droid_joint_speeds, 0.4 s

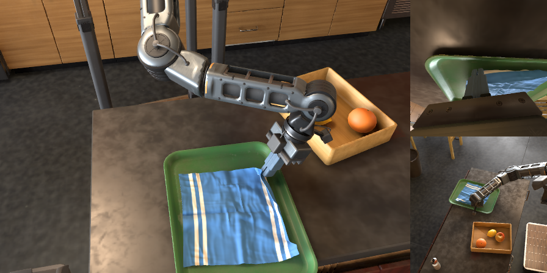R joints 22 58 -83 79 45 -109 138, 868 98 37, -2 -37 -93, 99 8 -6, 2. Torso joints 479. Camera 1357 -229 750, -65 22 -72, 31 95 0

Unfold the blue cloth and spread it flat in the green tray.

[-0.01, 0.00, 0.00, -0.01, -0.01, -0.01, 0.01, 0.98, 0.000]
